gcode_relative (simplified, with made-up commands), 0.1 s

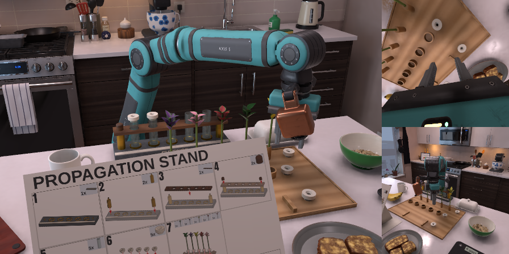R 695 443 155, -1 -1 -100, 54 84 -1, 46. Camera 1488 79 582, -90 14 -42, 15 99 -1

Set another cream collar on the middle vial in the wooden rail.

G91 G1 X8.3 Y9.8 Z-20.0
